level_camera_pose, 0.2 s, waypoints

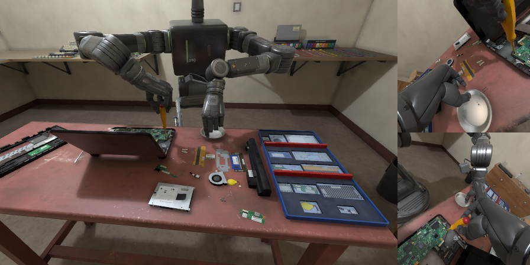R -130 261 558, -1 99 11, 97 -2 25, 7, tips 15 30 124, 15 61 126, 7 45 63, -10 43 56, -22 41 51. L 28 356 559, 0 100 0, 19 0 98, 9, tips 15 -30 125, 15 -64 126, 6 -43 75, -10 -40 66, -21 -39 60. Base. Camera 399, -1 54 84, 100 2 0
R468565390499599511597498525007t500500500i500500500m500500500r500500500l500500500 L507589390500600500519500598009t500500500i500500500m500500500r500500500l500500500 B500500500

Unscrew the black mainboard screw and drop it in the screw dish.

R468566391494599509573498569000t501509497i502490497r500499501 L507589390499600500518500598009t500500499i501500500m499500500r500501499l500500499
